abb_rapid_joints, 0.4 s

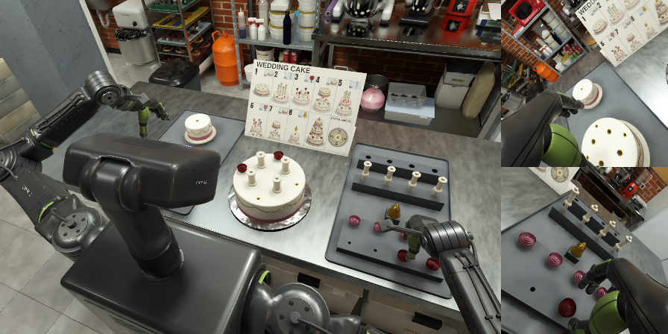R joints 110 101 -110 124 70 -58 28, 384 -422 93, 1 0 -100, 100 0 1, 44, tips 15 17 125, 24 76 126, 6 76 125, -10 40 66, -21 39 60. L joints 97 77 -69 115 81 -86 37, 442 347 252, -1 0 -100, -100 1 1, 96, tips 15 12 123, 21 -106 124, 4 -106 125, -13 -107 122, -28 -104 102. Torso joints 445. Base. Camera -144 -253 826, 64 31 -70, 38 -92 -7
T_ROB_R: MoveAbsJ [110.1,101.4,-110.5,124.1,69.7,-57.6,27.6], vmax, fine, tool0;
T_ROB_R: g_MoveTo 43.6;
T_ROB_R: Set_thumb [15.0,17.4,124.6];
T_ROB_R: Set_index [24.2,75.9,125.5];
T_ROB_R: Set_middle [6.5,76.1,125.2];
T_ROB_R: Set_ring [-9.7,39.9,66.1];
T_ROB_R: Set_little [-21.3,39.1,59.8];
T_ROB_L: MoveAbsJ [97.3,76.9,-68.8,115.2,81.2,-86.0,37.1], vmax, fine, tool0;
T_ROB_L: g_MoveTo 96.0;
T_ROB_L: Set_thumb [15.1,12.0,123.1];
T_ROB_L: Set_index [21.1,-105.6,124.2];
T_ROB_L: Set_middle [4.0,-106.2,125.3];
T_ROB_L: Set_ring [-12.5,-106.9,121.5];
T_ROB_L: Set_little [-28.1,-104.4,102.2];
Set_torso [444.6];
Set_base [0.0,0.0,0.0];

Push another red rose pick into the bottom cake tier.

T_ROB_R: MoveAbsJ [109.8,101.2,-110.7,124.2,69.2,-57.2,28.2], vmax, fine, tool0;
T_ROB_R: g_MoveTo 43.7;
T_ROB_R: Set_thumb [14.8,17.2,124.6];
T_ROB_R: Set_index [24.1,75.5,125.8];
T_ROB_R: Set_ring [-9.7,39.9,65.4];
T_ROB_R: Set_little [-20.6,38.9,59.4];
